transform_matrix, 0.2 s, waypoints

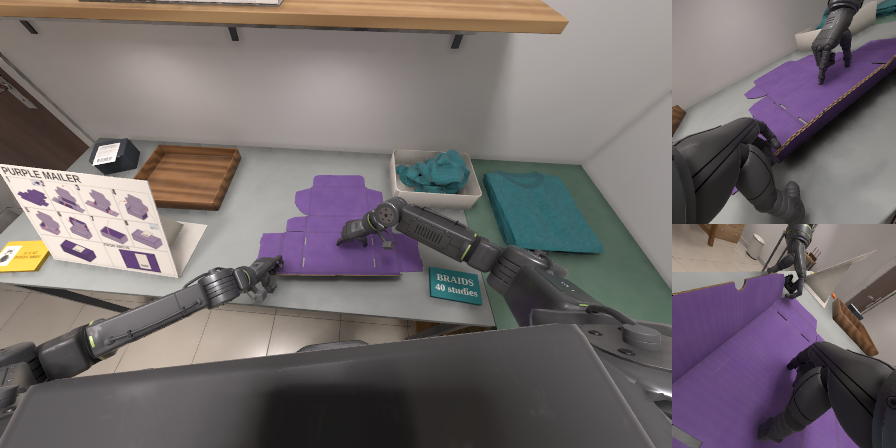R 447 -90 13, 1 -1 -100, 14 99 -1, 51, tips 10 -3 104, 9 85 105, 5 37 61, -8 34 55, -17 33 49. L 361 140 14, -9 -30 -95, -96 30 0, 30, tips 13 -10 91, 13 -69 92, 5 -36 62, -8 -34 56, -18 -33 50. Base. Head -6 57. Camera 119 -6 662, 54 -5 -84, -10 -100 0
right matrix: -0.990 0.143 0.009 0.447 0.142 0.990 -0.014 -0.090 -0.011 -0.013 -1.000 0.013; gripper: 0.051; thumb: 0.010 -0.003 0.104; index: 0.009 0.085 0.105; middle: 0.005 0.037 0.061; ring: -0.008 0.034 0.055; little: -0.017 0.033 0.049
left matrix: -0.282 -0.955 -0.088 0.361 -0.908 0.295 -0.296 0.140 0.309 -0.003 -0.951 0.014; gripper: 0.030; thumb: 0.013 -0.010 0.091; index: 0.013 -0.069 0.092; middle: 0.005 -0.036 0.062; ring: -0.008 -0.034 0.056; little: -0.018 -0.033 0.050
base: 0.000 0.000 0.000
head: -0.098 1.002

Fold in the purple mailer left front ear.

right matrix: -0.990 0.142 0.002 0.444 0.142 0.989 -0.027 -0.092 -0.006 -0.026 -1.000 0.003; gripper: 0.050; thumb: 0.013 -0.002 0.105; index: 0.013 0.080 0.106; middle: 0.005 0.037 0.060
left matrix: -0.280 -0.956 -0.088 0.393 -0.909 0.293 -0.296 0.116 0.309 -0.002 -0.951 0.009; index: 0.013 -0.068 0.092; middle: 0.005 -0.037 0.061; ring: -0.009 -0.034 0.055; little: -0.018 -0.032 0.050
base: 0.000 -0.001 0.000
head: -0.095 0.998
